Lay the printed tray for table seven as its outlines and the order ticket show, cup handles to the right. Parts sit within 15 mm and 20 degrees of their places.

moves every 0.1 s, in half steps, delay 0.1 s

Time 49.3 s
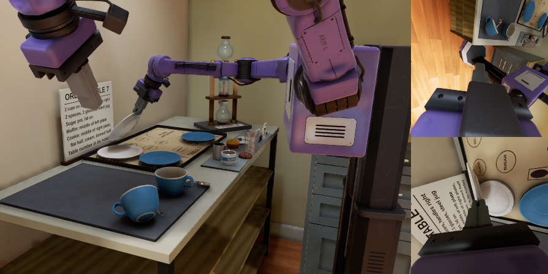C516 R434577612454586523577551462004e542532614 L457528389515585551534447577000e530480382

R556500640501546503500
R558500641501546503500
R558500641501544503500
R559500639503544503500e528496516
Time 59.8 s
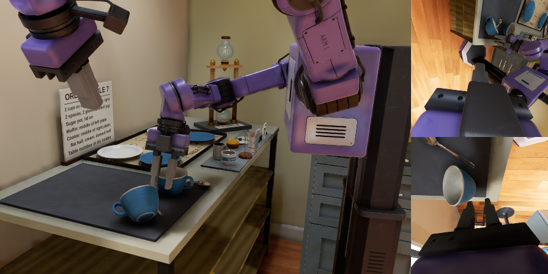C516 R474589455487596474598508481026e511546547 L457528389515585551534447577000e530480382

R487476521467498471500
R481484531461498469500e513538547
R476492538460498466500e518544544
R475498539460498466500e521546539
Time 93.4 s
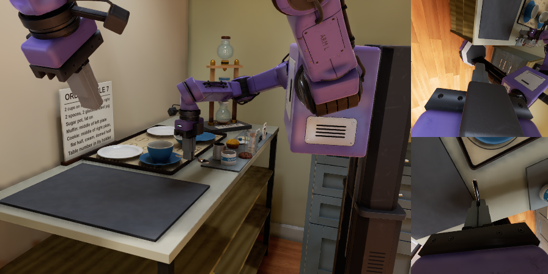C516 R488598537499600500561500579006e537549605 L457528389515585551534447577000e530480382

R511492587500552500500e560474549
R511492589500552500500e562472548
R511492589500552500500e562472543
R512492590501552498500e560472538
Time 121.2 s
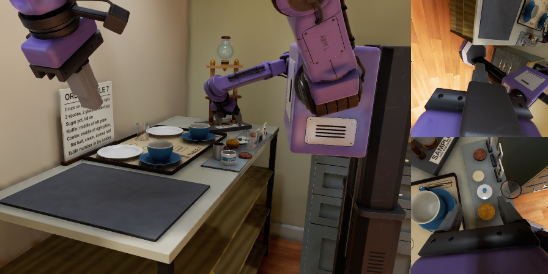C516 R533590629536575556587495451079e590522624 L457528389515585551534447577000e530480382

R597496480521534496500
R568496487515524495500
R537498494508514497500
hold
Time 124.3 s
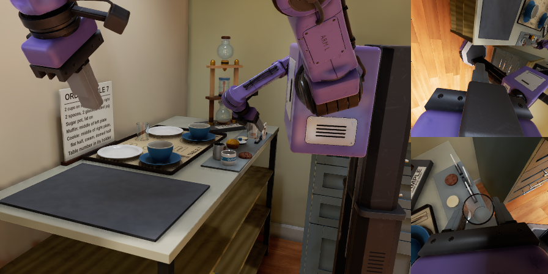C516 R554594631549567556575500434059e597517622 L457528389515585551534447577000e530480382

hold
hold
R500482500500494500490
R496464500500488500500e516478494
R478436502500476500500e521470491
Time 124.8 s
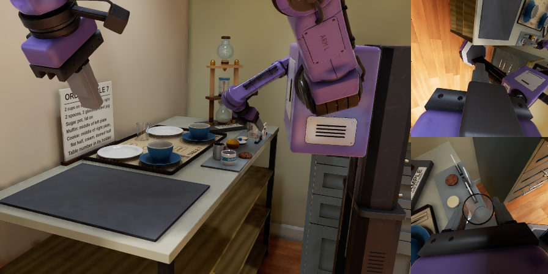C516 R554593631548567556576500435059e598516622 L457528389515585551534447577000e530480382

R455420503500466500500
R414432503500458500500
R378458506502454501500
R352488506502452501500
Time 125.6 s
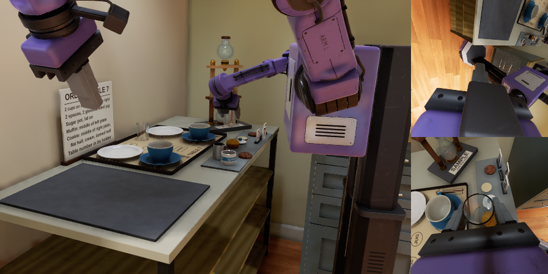C516 R521583633519567572597499475059e584526625 L457528389515585551534447578000e530480382

R338516500501448503500e421558493
R337516501501448503500e425556488
R337518501501448503500e424552484
R338516500499448502500e426546480
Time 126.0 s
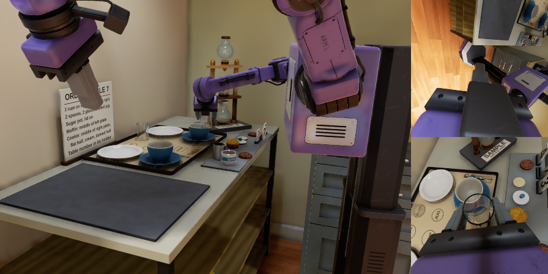C516 R495585633499567574600499502059e571536623 L457528389515585551534447577000e530480382

R337516497499448502500e428542476
R337514497499448502500e426534474
R337516497501448503500e428532470
R337516497501446503500e427526467
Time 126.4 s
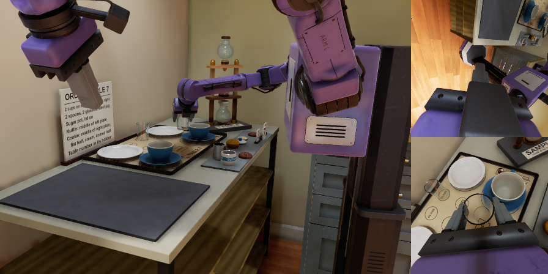C516 R469588633479568571596499529059e559542619 L457528389515585551535447577000e530480382

R337516495501446503500e427524463
R337516495501446503500e420516458
R340516494501448503500e416510452
R344516494501450503500e413508444
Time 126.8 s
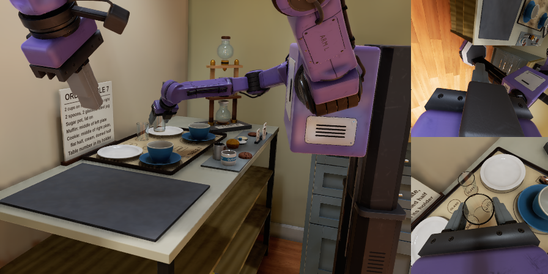C516 R443591633460568562584500555059e546545613 L457528389515585551534447577000e530480382

R353518493501452503500e414508436
R386522494501464503500
R422526496501476503500
R460520498
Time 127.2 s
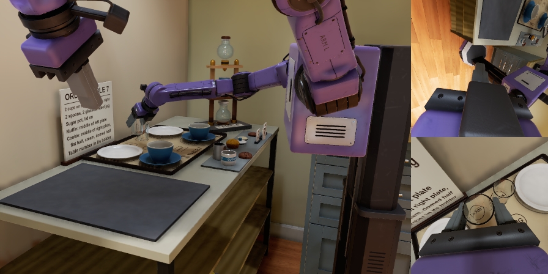C516 R421594632446567551568500573059e533546603 L457528389515585551534447578000e530480382

hold
hold
hold
hold
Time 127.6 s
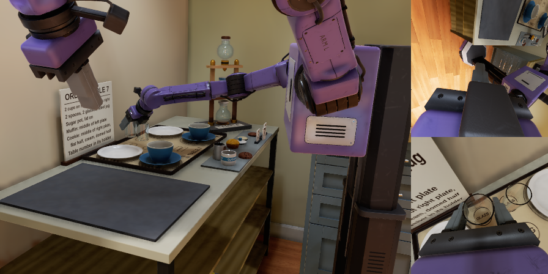C516 R418596632444567549566500575059e531546601 L457528389515585551534447577000e530480382

R500514500
R500530500
R500548500
R501554498
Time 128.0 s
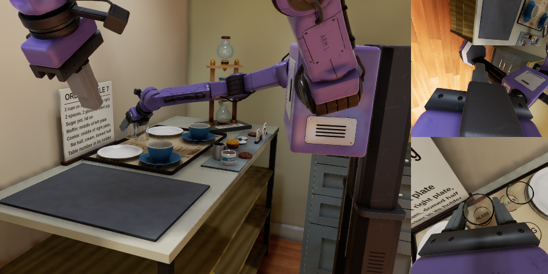C516 R418599632444567549566500575059e531547601 L457528389515585551534447577000e530480382

R500546500
R500530500500500500515
R500514500
hold
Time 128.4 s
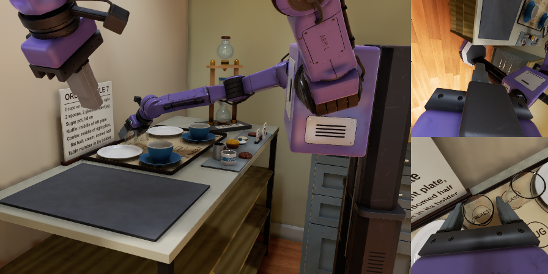C516 R417606632444567549566500575074e530549598 L457528389515585551534447577000e530480382

hold
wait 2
R506486496
R513468490
R526436480496502498500e534486542
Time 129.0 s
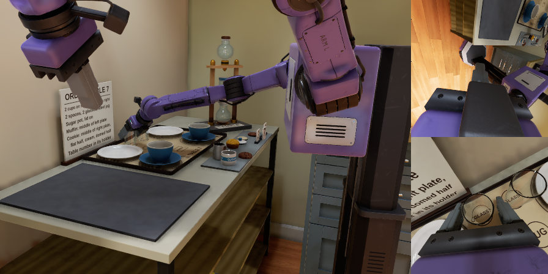C516 R418606632444567549566500575074e531548599 L457528389515585551534447577000e530480382

R539412469488504497500e548480552
R567416459476508494500e561478562
R592438452465512490500e572478562
R610470448458516487500e577480560
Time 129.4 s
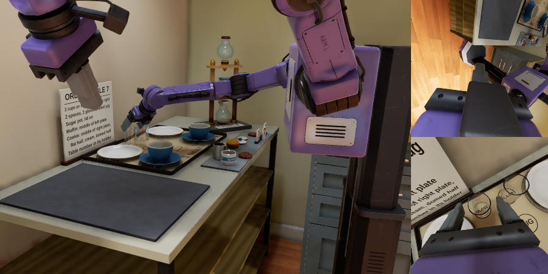C516 R425594627446571545568505573074e539545609 L457528389515585551534447577000e530480382

R619490448454518485491e577482554
R621504449452520484500e578482548
R624506448453522483500
R624508448454522481500
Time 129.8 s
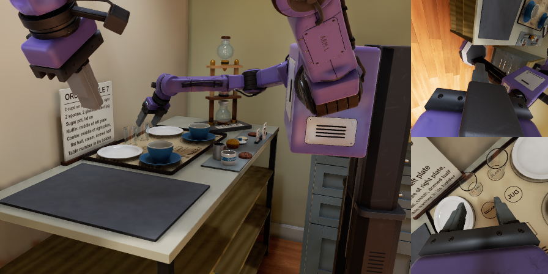C516 R441591620454582533574515565065e549543615 L457528389515584551534447577000e530480382

R624508446455522479500
R626508446455522479500
R626506446455524477500
R626506448456524475500
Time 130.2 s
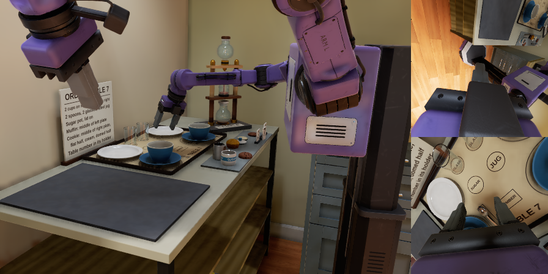C516 R460592611465592517583522551065e561538621 L457528389515585551534447577000e530480382

R624504448457524473500
R624504446457526473500
R624504446458526472500
R624502446460526470500
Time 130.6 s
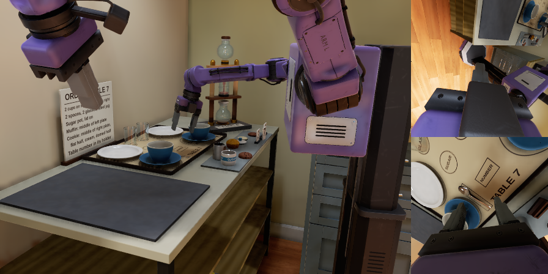C516 R480593603478598498592521534065e573531624 L457528389515585551534447577000e530480382

R626502446461526469500
R624500448463524469500
R621500449464524468500
R600500457470520472500e552462494 Le500500500
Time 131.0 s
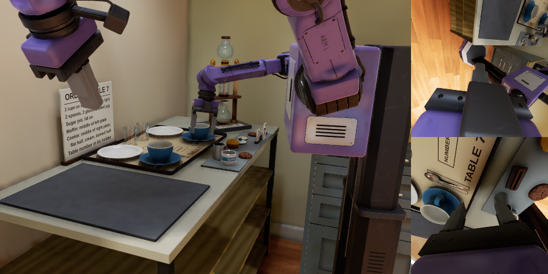C516 R500593594492598480598512517065e585525625 L457528389515585551534447577000e530480382

R574500468477514477500
R543500481
R519500491492504492500
hold
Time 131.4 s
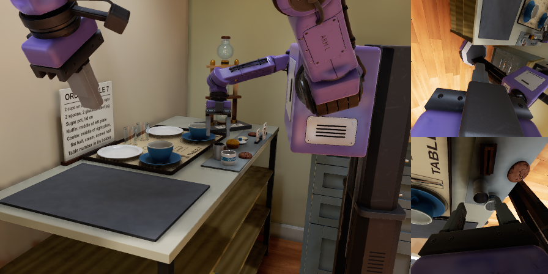C516 R514593588502594467600501507065e592520624 L457528389515585551534447577000e530480382

hold
hold
hold
hold
R502526496
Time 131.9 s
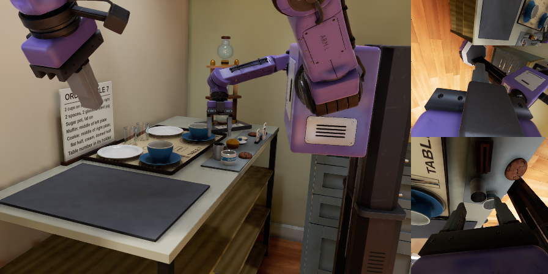C516 R514593588503594466600500507065e592520624 L457528389515585551534447577000e530480382

R500550494
R503574488
R501580487
R503570488
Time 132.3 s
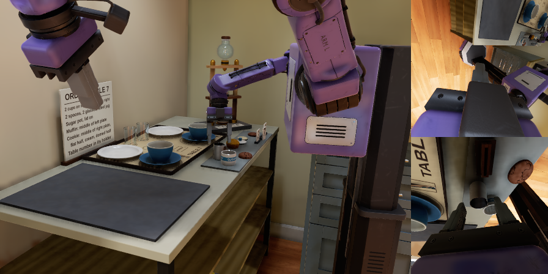C516 R514601587503594465600499507065e591521624 L457528389515585551534447577000e530480382

R502552490
R500530494
R501514498
hold
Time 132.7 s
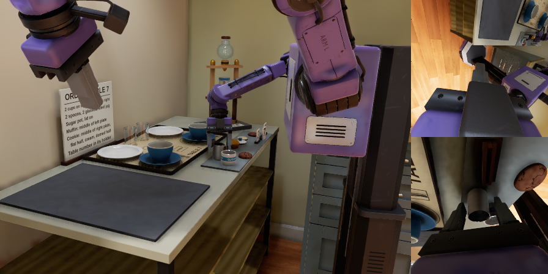C516 R515609585503594465600500507065e588525624 L457528389515585551534447577000e530480382

R501500503502500501473
R500500500
R500500500
hold
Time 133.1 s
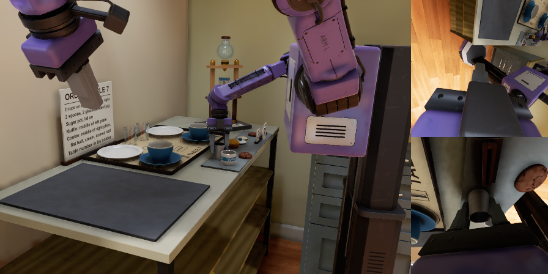C516 R515610585502594466600500507044e588525624 L457528389515585551534447577000e530480382

R500498500
R500484500500500500492
R500466500
R500442500
R500430500
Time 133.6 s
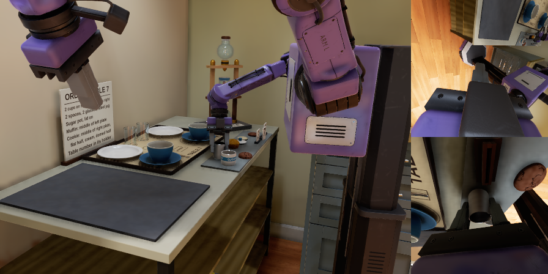C516 R515607586502594466600500507044e589523624 L457528389515585551534447577000e530480382

R500442500
hold
hold
hold
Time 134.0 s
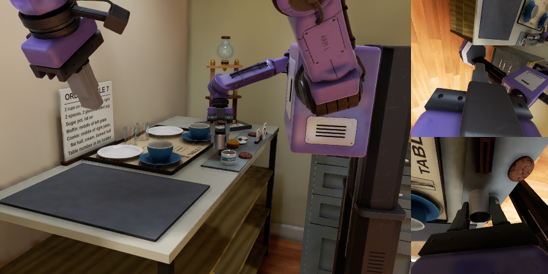C516 R515598585502594466600500507044e591521624 L457528389515585551534447577000e530480382

hold
hold
R497484501500508500490
R491472507500518500500
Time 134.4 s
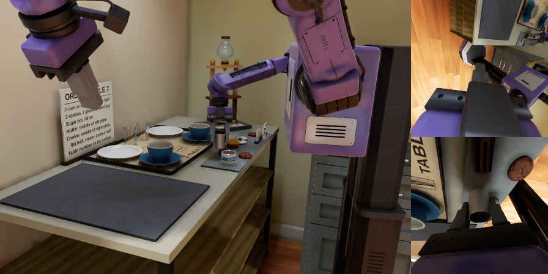C516 R515598585502594466600500507044e591521624 L457528389515585551534447577000e530480382

R470470524500532500500
R450478542498542499500
R433492557500550500500
R424500562499552502500
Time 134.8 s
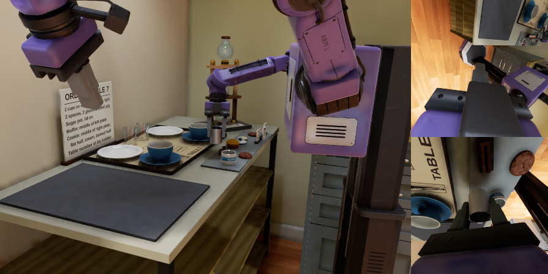C516 R508594591496594466599499486044e591522624 L457528389515585551535447577000e530480382

R423504565499552502500
R423504565499552502500
R423506565502552501500
R423506565502554501500
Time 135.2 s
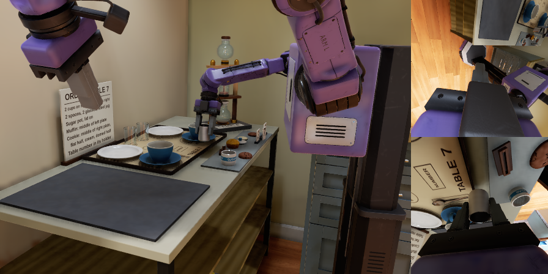C516 R496595601486594468591499458044e585525625 L457528389515585551534447577000e530480382

R422506567502554501500
R422506567500554500500
R424506568500552500500e454530496
R424506568502552501500e452534495
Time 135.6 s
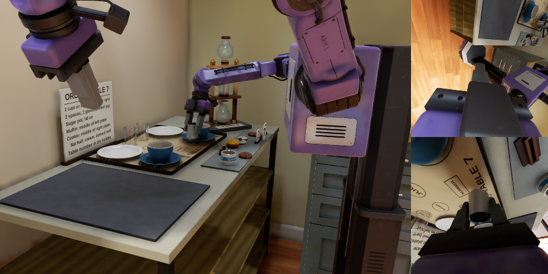C516 R484596612478594474575499434044e578529625 L457528389515585551534447577000e530480382

R424506568502554501500
R424508568502554501500
R424506568502554501500
R426506569502552501500
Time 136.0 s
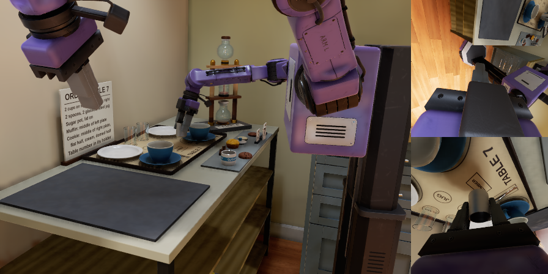C516 R473597621472594481555499417044e572533624 L457528389515585551534447577000e530480382

R426506569502552501500
R426506569502552501500
R426508569502554501500e426524474
R428512568502552501500e424524468
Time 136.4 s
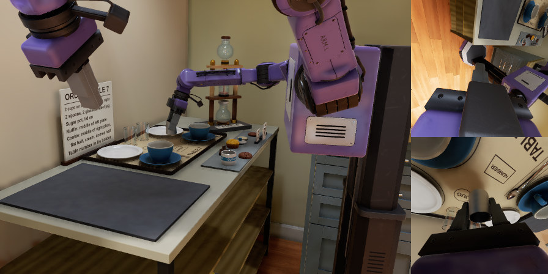C516 R460598634467594491526499403044e559538620 L457528389515585551534447577000e530480382

R440518555502540501500
R454522542502526501500
R473518523502514501500
hold
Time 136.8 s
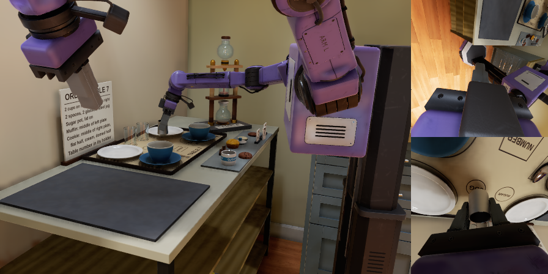C516 R452601641466594497508499400044e550540617 L457528389515585551534447577000e530480382

hold
R500500500
hold
hold
R500522500
